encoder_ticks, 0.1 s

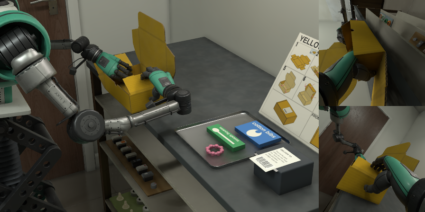R joints 32 27 -16 73 121 -87 -87, 483 -113 899, -4 80 -60, -2 60 80, 64, tips 15 8 124, 21 87 126, 4 86 125, -13 86 122, -27 89 109. L joints 17 48 -34 120 46 -38 -62, 491 112 841, 75 1 -66, -2 100 0, 0, tips 14 -36 124, 20 -48 125, 4 -50 124, -12 -50 120, -28 -49 109. Torso joints 250. Base. Camera -190 -1657 1679, 37 81 -45, 90 -44 -3
2407,2358,1868,2881,3428,1062,1059,64,15,8,124,21,87,126,4,86,125,-13,86,122,-27,89,109,2237,2597,1665,3412,2567,1621,1338,0,14,-36,124,20,-48,125,4,-50,124,-12,-50,120,-28,-49,109,250,0,0,2048

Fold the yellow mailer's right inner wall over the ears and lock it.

2421,2376,1831,2929,3368,1103,1100,64,15,8,124,21,87,126,4,86,126,-13,86,122,-28,89,109,2225,2598,1660,3397,2563,1655,1317,0,18,-65,112,19,-34,118,4,-46,122,-12,-50,120,-27,-48,109,250,0,0,2048
